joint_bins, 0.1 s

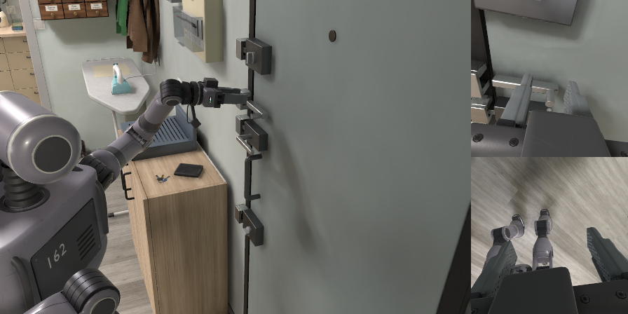R joints 121 55 -100 113 -67 98 -122, 376 -252 1097, 0 0 -100, 0 -100 0, 94. L joints 147 98 -98 122 46 -83 42, 381 566 1317, 80 57 -17, 58 -82 -1, 44. Torso joints 385. Camera 676 -626 1752, -22 86 -46, 97 25 1

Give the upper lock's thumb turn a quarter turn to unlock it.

128 128 128 128 128 128 128 255 129 123 135 121 128 130 122 83 128
